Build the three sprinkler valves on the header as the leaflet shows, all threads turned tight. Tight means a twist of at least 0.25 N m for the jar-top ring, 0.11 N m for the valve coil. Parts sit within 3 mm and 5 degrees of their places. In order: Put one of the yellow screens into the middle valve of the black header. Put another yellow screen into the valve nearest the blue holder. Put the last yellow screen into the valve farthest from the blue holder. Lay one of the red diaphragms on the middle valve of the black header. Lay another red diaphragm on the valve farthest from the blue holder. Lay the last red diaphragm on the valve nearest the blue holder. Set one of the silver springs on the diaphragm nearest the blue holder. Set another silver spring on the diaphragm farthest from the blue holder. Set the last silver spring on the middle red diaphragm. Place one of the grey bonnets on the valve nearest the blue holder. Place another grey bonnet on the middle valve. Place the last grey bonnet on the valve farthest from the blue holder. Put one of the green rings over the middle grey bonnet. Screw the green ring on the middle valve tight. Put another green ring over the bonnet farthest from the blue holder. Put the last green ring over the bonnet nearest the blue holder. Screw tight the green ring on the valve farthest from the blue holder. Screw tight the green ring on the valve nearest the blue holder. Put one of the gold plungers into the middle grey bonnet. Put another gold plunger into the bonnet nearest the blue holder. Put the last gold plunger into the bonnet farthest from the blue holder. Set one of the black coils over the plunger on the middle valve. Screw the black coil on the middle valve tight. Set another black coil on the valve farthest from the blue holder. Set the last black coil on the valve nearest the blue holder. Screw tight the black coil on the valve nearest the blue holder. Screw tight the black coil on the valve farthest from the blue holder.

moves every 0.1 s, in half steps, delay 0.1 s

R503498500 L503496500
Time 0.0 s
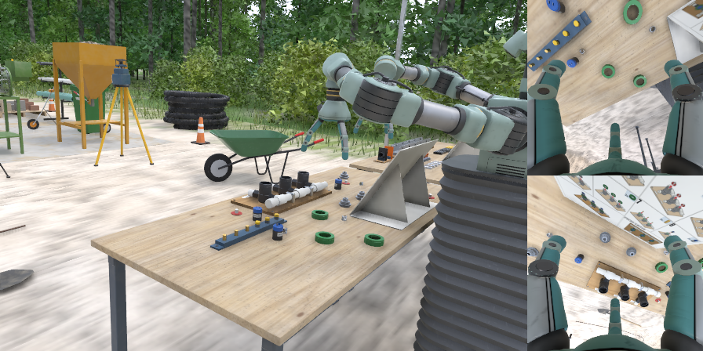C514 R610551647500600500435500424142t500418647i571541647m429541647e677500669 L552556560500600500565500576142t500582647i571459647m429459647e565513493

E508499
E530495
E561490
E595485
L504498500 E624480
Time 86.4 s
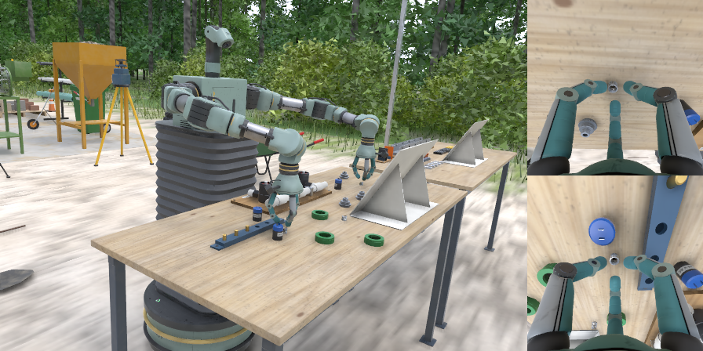C514 R520612554500600501466499594029t500478646i520511646m481511646e453535570 L620611714500600500490500400029t500522646i519489646m480489646e568541762

R496504501 L492502503
R496510501497500500500 L492508509
R496518501 L491518512
R497522500 L493522511
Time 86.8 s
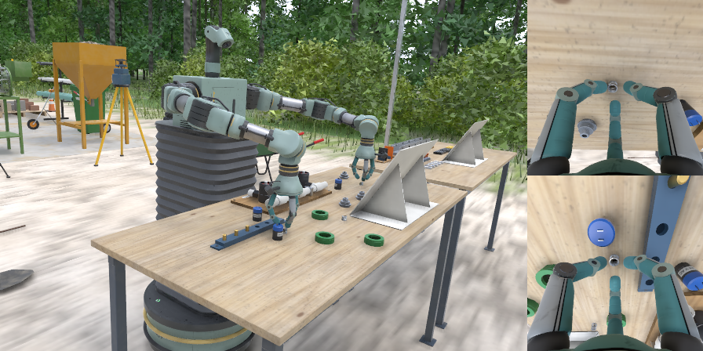C514 R520613554500600500466500594029t500478646i520511646m481511646e453535570 L619613715500600500490500400029t500522646i519489646m480489646e568541763

R497524500 L495524507
R497524500t500504500i497498500m503498500 L497522502502500499500t500496500i497501500m503502500
R497518500m504498500 L497516500t500495500i497502500m504502500
R497510500t500505500i496498500m504498500 L497510500t500495500i497502500m504502500
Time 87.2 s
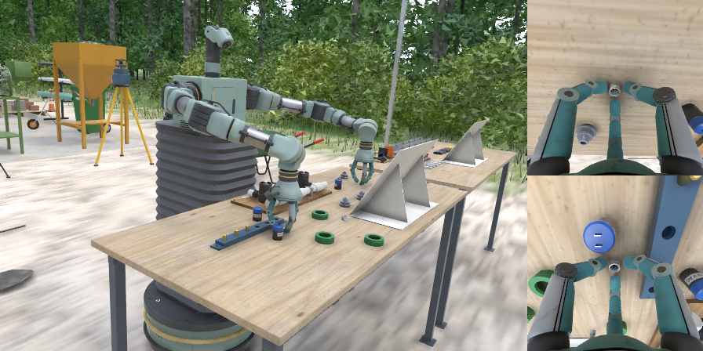C514 R520617554500600499466500594026t500480646i518511646m482510646e454538571 L619617716500600500490500400026t500520646i518489646m482489647e568543764

R497504500t500505500i496498500m504498500 Lt500495500i497502500m504502500
Ri496498500m504498500 Li496502500m504502500
Rt500501499i498499499m502499499 Lt500499500i499500500m501501500
R496496501t500506497i493496496m508495496 Lt500496498i495503498m506504497
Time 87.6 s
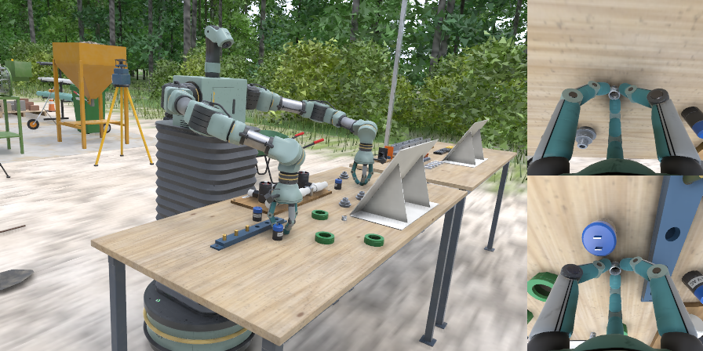C514 R520619554500600499466501594016t500485647i514508646m486508647e454539571 L619618716500600500490500400016t500515647i515492646m486492647e568544763

R496490501t500508496i490494494m511493494 L497490500t500491496i489506494m511507494
R495482504t500508497 L494480499t500489495i486508492m515508492
R494468512 L485468494m513507493
R491458527i491495496 L473460488i488508493
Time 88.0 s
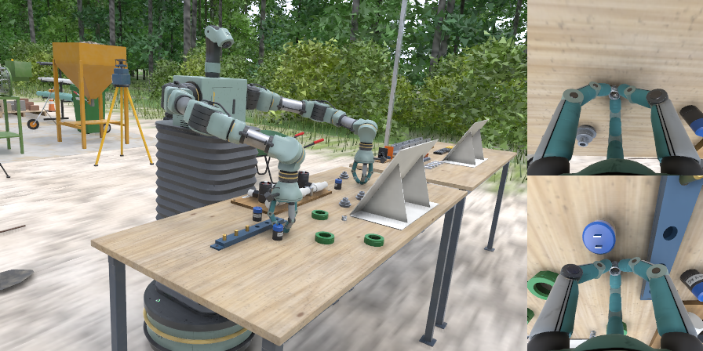C514 R520617554500600499466501594013t500486646i512507645m488508646e454538571 L619617716500600500490500400012t500513646i513492645m488493646e568544763

R486448554t500508496m510493494 L451452473m511506494
R479444580i490495495 L429446461t500491496i489507494
R473440605t500509496m511493494 L405444447
R469438626i490494495 L388444438t500492496m510505494
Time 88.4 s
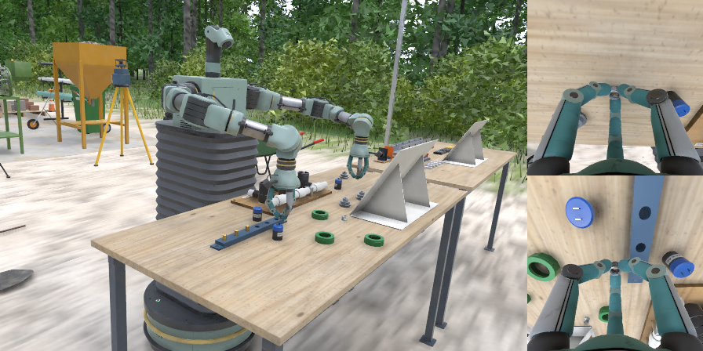C514 R518609564500600499466501594012t500486646i512507645m488507646e450533568 L610609711501600500490500400012t500513646i513492645m488493646e567540766

R466438641i490494494 L372446427m510505495
R464440652t500510495i488493493m513491492 L362448425i490507495
R462446656 L358452423e512504463
R462450656 L357456421e515508448
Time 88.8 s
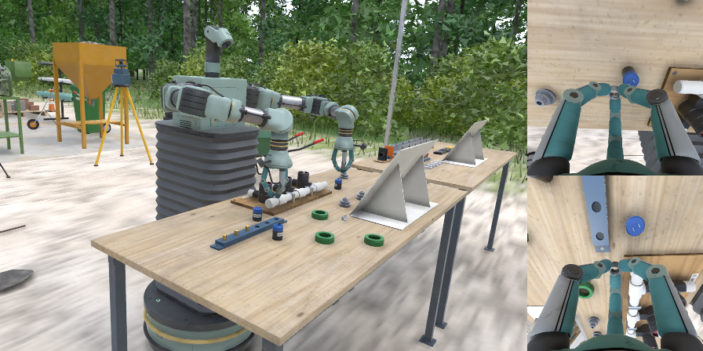C514 R512597592500600499466501594012t500486646i512507645m488507646e447525568 L585599697501600500490501400012t500513646i513492646m488493646e568538766

R465456644 L359460420t500493496m509505495e519506427
R470462625 L360462422
R474470599 L371466429
R481472576503500500500 L388466438
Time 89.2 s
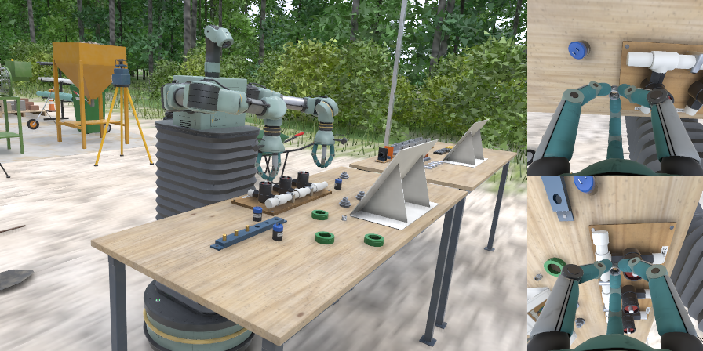C514 R508591613500600499466501594012t500486646i512507645m488507646e452522570 L564594685501600500490501400012t500513646i513493646m488493646e570538757

R485476552 L411470451t500491496i488507493m511505494
R490480536 L430474463m512506494
R493486521 L450478475i488508493
R496490511 L466480483
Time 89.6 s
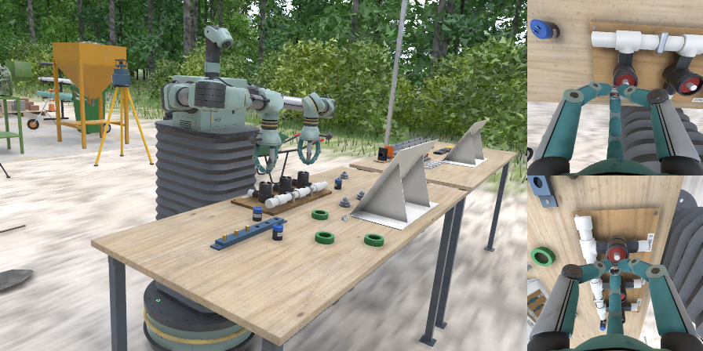C514 R506588622500600500466500594012t500486646i512507645m488507646e457521572 L549589677501600500490501400012t500513646i513492646m488493646e572538743

L481484492
L491488495i489507493m510505494
R498496501 L496492498
Li490507494m510505495
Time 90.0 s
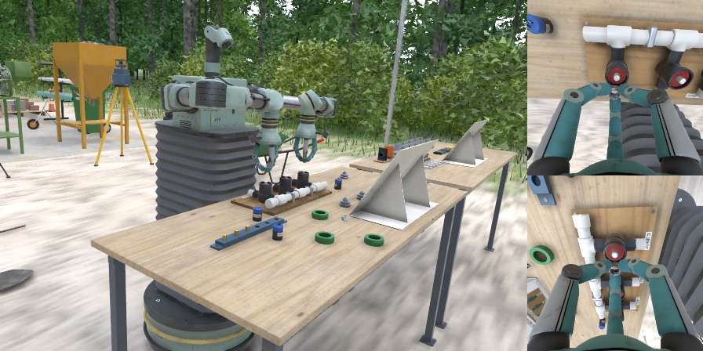C514 R505587623500600500466500594012t500486646i512507645m488507646e458520573 L546587675500600500490500400012t500514646i513493645m488493646e572537739

hold
Li488507493m511506494
hold
hold
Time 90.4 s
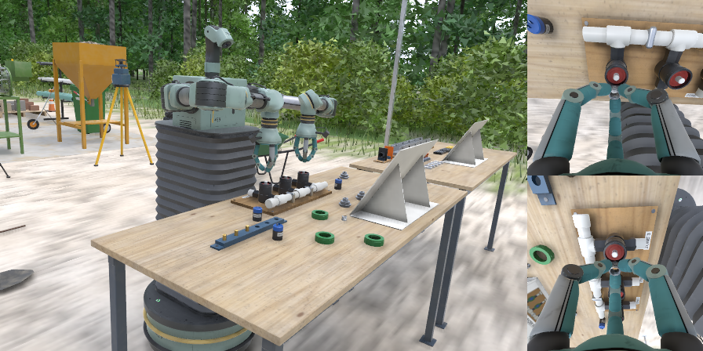C514 R505587623500600500466500594012t500486646i512507645m488507646e458520573 L546586675500600500490500400012t500513646i513493645m488493646e572537739

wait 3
Li489508494m511505494
hold
hold
R497506500 L499508498
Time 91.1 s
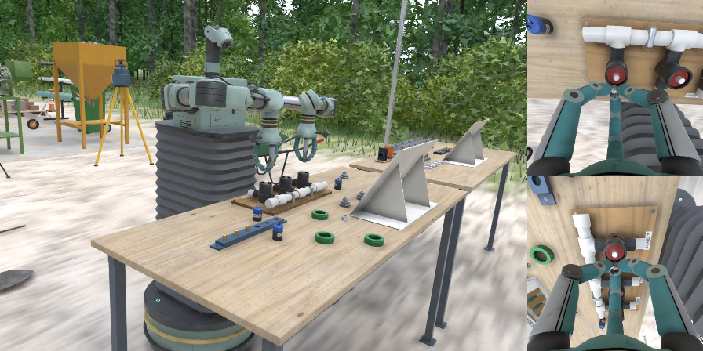C514 R505587623500600500466500594012t500486646i512507645m488507646e458520573 L546586675500600500490500400012t500513646i513493645m488493646e572537739

R496516498 L499518496
R496532498 L501532494
R498540497 L501540494
R496540498 L499540498
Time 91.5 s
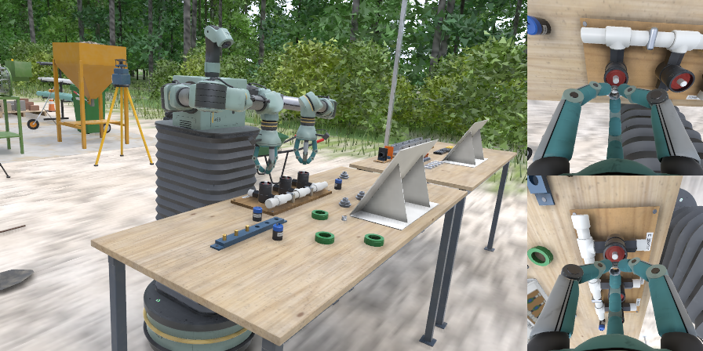C514 R505589623500600500466500594012t500486646i512507645m488507646e457522572 L546589674500600500490500400012t500513646i513493645m488493646e572538738

R497536500 L497536500
R497526500 L497526500
R498520501 L497520500
R498512501 L497512500
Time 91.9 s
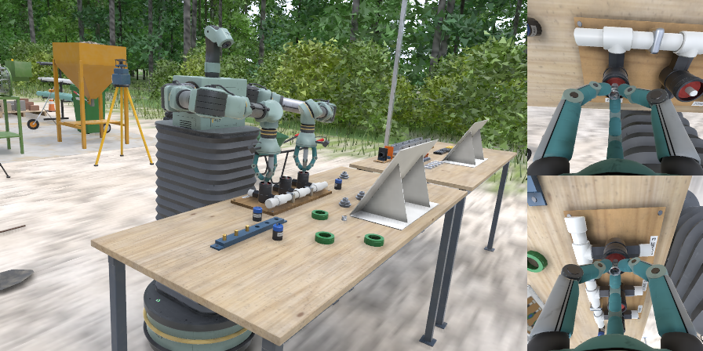C514 R505596623500600500466500594012t500486646i512507645m488507646e458527572 L546596674500600501490501400012t500513646i513493646m488493646e572542739

R498508501t500511494i489493494m513490492 L497508500
R497504500
L498500501
hold
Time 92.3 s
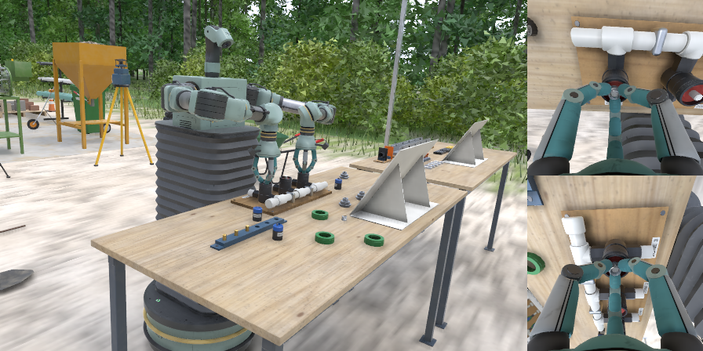C514 R505598623500600500466500594012t500487645i512507645m488507646e458528572 L546599674500600500490500400012t500513646i513493645m488493646e571544739

hold
Rt500506497i494496497m507495496 Lt500495498i494504497m505503498
Rt500501500i499500500m501500500 Lt500499500i500500501m501500500
Rt500499500i501501500m499501500 Lt500501500i501499500m499499500
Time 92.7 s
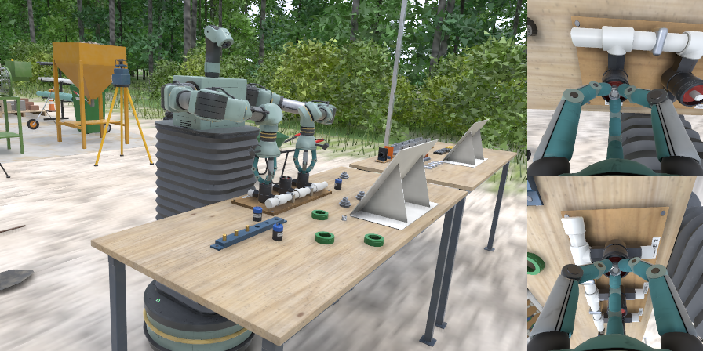C514 R505598623500600500466500594012t500486645i512507645m487507646e458528572 L546599674500600500490500400012t500514646i513493646m488493646e571544739

Rt500497500i502501500m498501500 Lt500503500i503499500m498499500
R498496501t500496500i503501500m497501500 Lt500504499i504498499m497498499
Rt500493500i505502500m495502500 Lt500507500i506497501m495497500
Rt500492501i506503501 Lt500508500i507496501
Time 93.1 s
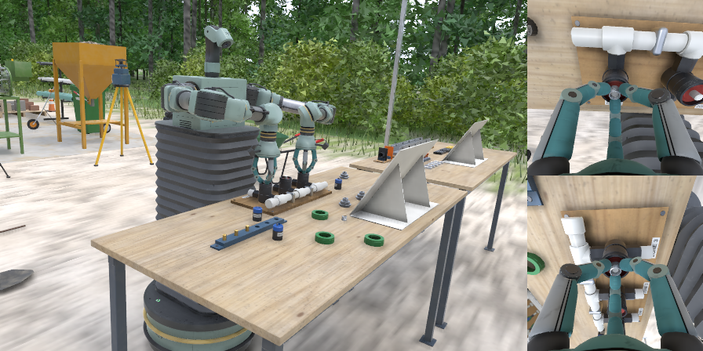C514 R505598623500600500466500594017t500485645i514508645m485509646e458528572 L546598674500600500490500400017t500516646i515492645m486492646e571544739

Rt500492502i504502501 Lt500508502i507495502m496498501
Rt500493502 Lt500508502i507495502m496498501
Ri503502501 Lt500508503i507495502m496497501
Rt500501500 L499498498t500509503i507495502m496497501
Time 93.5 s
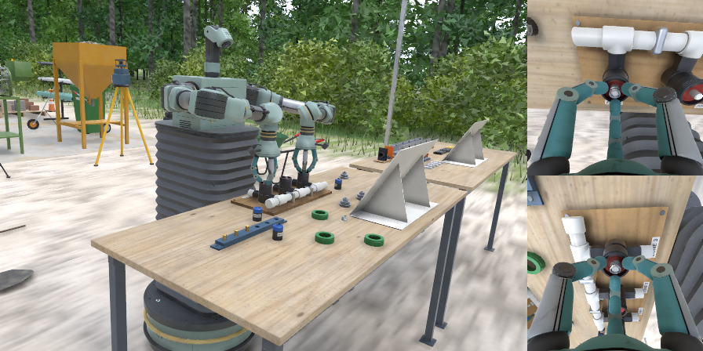C514 R505598623500600500466500594028t500476647i518510646m481511646e458528572 L546598674500600500490500400024t500519645i518490645m483490646e571544739

R497496500m499501501 L497498500t500504502i503498502
R497492500i504502502m498501501 L497492502t500495498i497502499m505503498
R496484501t500501500m498501501 L497484502t500488496i488508495m511507495
R497472502 L497472502t500491497i490506496m509505496
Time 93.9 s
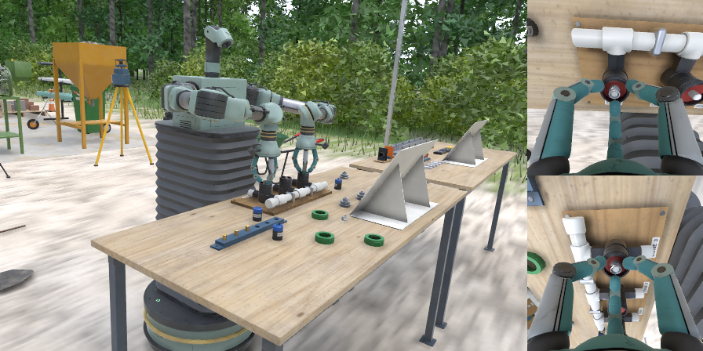C514 R505598622500600500466500594029t500477646i519511646m481511647e458528572 L546598674500600501490501400033t500525647i522487646m481489646e572543739

R497458502i500499500m500500499 L497458500t500502500i501500500m498499500
R498446501i499499499m500500499 L497446500t500512502i511494503m486492504
R498438501 L497438500t500514502i514492503m484491504
R498434501 L498434501i510494502
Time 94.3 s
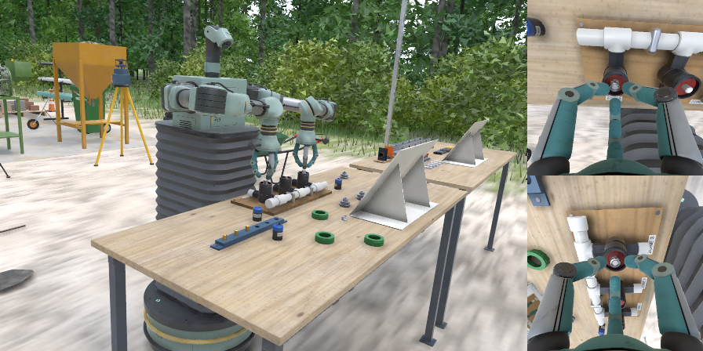C514 R505592623500600500466500594031t500477647i521512647m480511646e457524572 L546592674500600500490500400025t500523645i518490644m484491644e572540738

R497434500m500500501 L498434501
R498440501 L498440501
R497450500 L497450500498500501500
R498466501 L497464500
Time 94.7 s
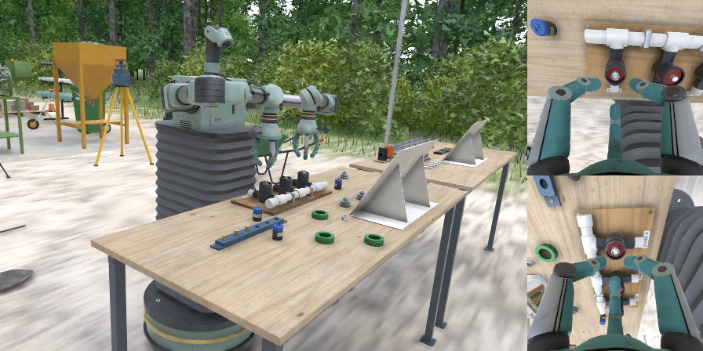C514 R505581623500600500466500594030t500477647i520511646m480512647e456517573 L546581674500600500490500400047t500532646i527484646m473484646e573533738

hold
hold
hold
hold
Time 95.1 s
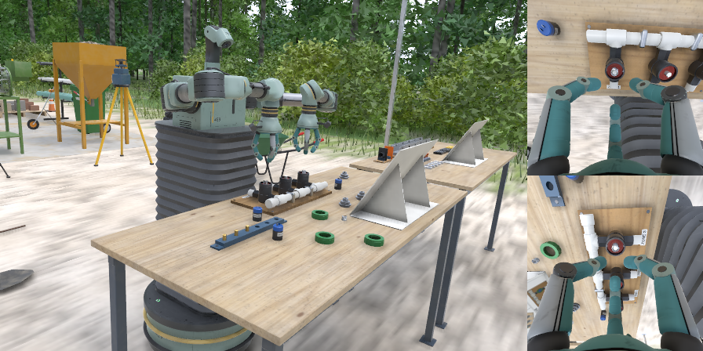C514 R505577623500600500466500594030t500477647i520511646m480512647e456514573 L546577674500600499490499400048t500532646i528484646m473484646e573530738

B500504504
B501514514
R500496503 B502529528
B502543542
B502552551
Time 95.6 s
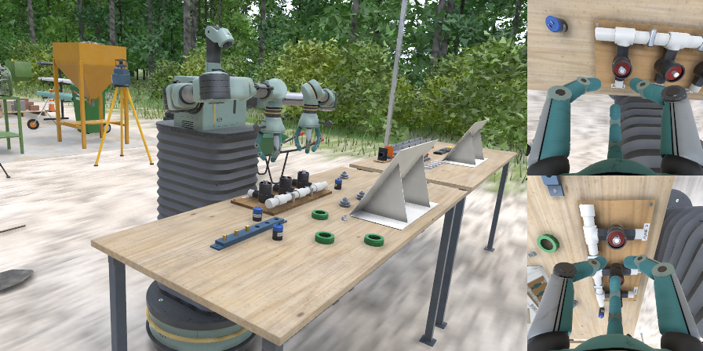C514 R511577628501600501463500593030t500477647i520511646m480511647e465514578 L549576680501600500494500400048t500532646i528484646m473484646e575530747

B502556555
B503555553
B502548546
B502535535
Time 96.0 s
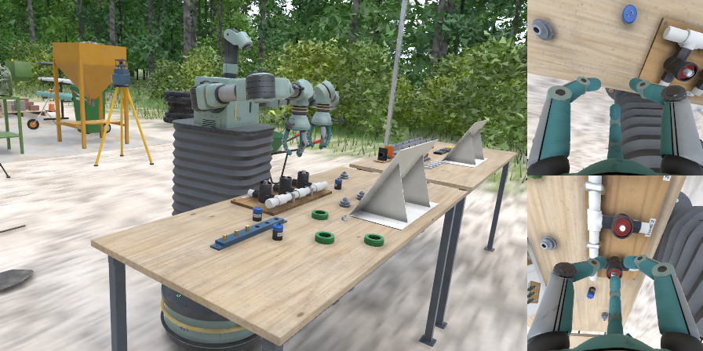C514 R537577660500600499449500586030t500477647i520511646m480511647e498514601 L567577718499600499510499400048t500532646i528484646m473484646e580530785

L490494489 B501520521
B501509511
B504512513
B509526527
